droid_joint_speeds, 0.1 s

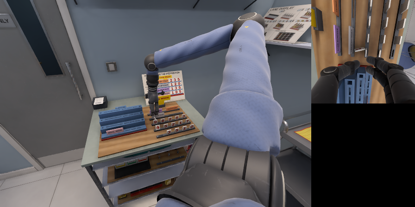R joints -17 114 5 118 -67 13 -20, 555 -603 985, 1 0 -100, -83 56 -1, 16, tips 0 -20 176, 15 18 178, -15 19 178. Torso joints 680. Base. Head -51 33. Camera 109 -79 1515, 52 -65 -55, -78 -62 0

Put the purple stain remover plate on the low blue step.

[0.04, -0.12, -0.17, -0.09, 0.03, -0.12, -0.17, 0.90, 0.000, 0.006, 0.010, 0.000, 0.000, 0.000, 0.000, 0.000, 0.000, 0.001, 0.000, 0.000, 0.00, 0.00, 0.00]
